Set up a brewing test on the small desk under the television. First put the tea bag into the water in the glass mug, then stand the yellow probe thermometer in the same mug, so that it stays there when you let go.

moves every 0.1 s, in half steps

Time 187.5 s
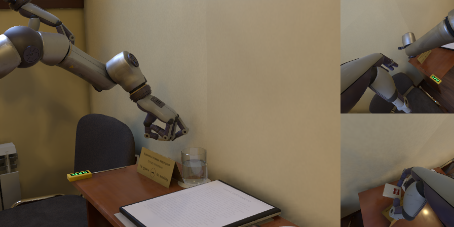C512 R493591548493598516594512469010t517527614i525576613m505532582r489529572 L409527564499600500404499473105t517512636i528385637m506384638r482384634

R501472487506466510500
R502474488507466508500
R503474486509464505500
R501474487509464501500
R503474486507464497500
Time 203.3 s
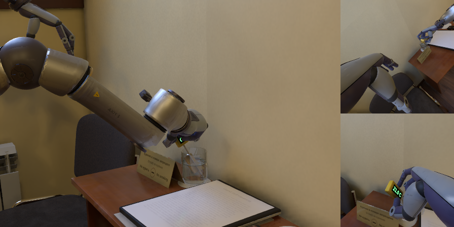C512 R504583523476575561579479557009t517528614i525574614m506532580r489527571 L409527564499600500404499473105t517512636i528385637m505384638r482384634

Rt500495502i500506500m500500503r500500503
Rt500492503i501509501m500502510r500501510
Rt500494502m500502513r500501510
Rm500503512r500502510
R502500499m500503509r500502508
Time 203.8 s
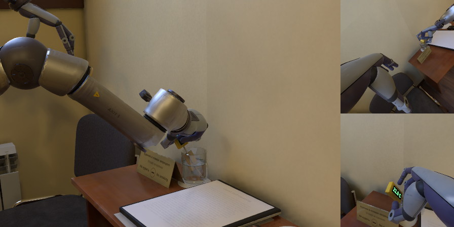C512 R504583523476575561579479557022t517520617i526583615m505534594r489529582 L409527564499600500404499473105t517512636i528385637m505384638r482384634

R505494490r500502507
R508486477m500501503
R507474458m500501502
R503466443
R490462426
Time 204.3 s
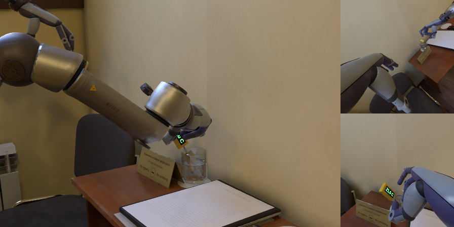C512 R505576512476576561579479557023t517520617i526583615m505536598r489530588 L409527564499600500404499473105t517512636i528385637m505384638r482384634

R476464423
R474470435
R479482459
R486494482
hold
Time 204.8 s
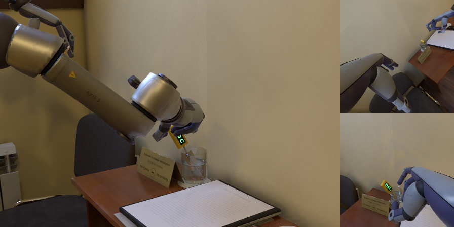C512 R500571500476575561579478557024t517520617i526583615m505537598r489530588 L409527564499600500404499473105t517512636i528385637m506384638r482384634

hold
hold
hold
hold
hold
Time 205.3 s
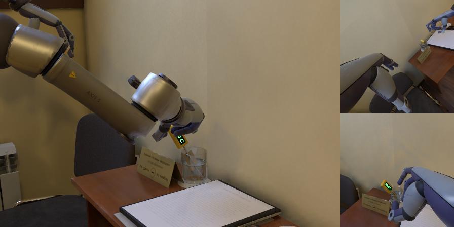C512 R500571500476576561579479557024t517520617i526583615m505537598r489530588 L409527564499600500404499473105t517512636i528385637m506384638r482384634

hold
hold
hold
